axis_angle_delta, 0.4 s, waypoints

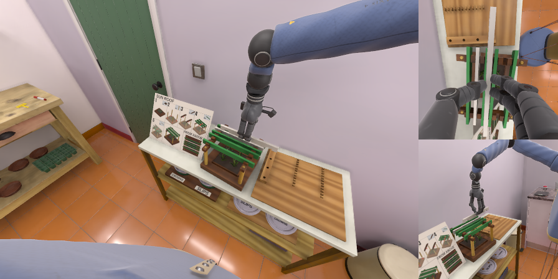R 664 117 270, 4 -1 -100, -99 12 -5, 3, tips 0 -14 176, 15 12 178, -15 12 178. Base. Camera 130 34 747, 63 33 -71, 46 -89 0

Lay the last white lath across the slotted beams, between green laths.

position: -3.5 6.3 -2.0; rotation: 0.97 0.22 -0.04 0.4; gripper: 0.0; thumb: 0.0 2.5 -1.4; index: 0.0 -2.1 -1.0; middle: 0.0 -2.1 -1.0
base: 0.0 0.0 0.0
